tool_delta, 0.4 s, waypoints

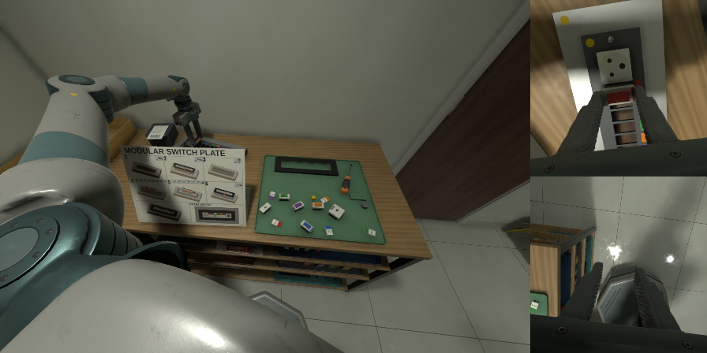R 602 423 10, 0 100 1, -12 0 -99, 44. L -341 576 723, 0 100 0, 34 0 94, 45. Base. Head 27 50. Camera 665, 0 77 64, 100 0 0

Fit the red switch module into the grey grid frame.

R501501500500500500500 L500500504500499500490 B500500500
